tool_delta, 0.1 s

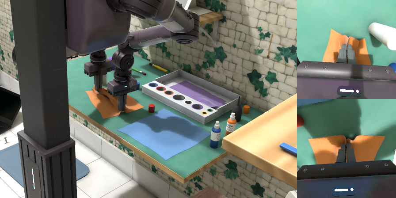R -67 838 1468, -1 100 0, -80 0 -60, 2. L -177 827 1615, 0 100 0, 78 0 62, 2. Base. Camera 852, 2 48 88, 100 -5 0

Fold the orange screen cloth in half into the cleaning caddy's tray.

R502498498500500500499 L500500498500500500498
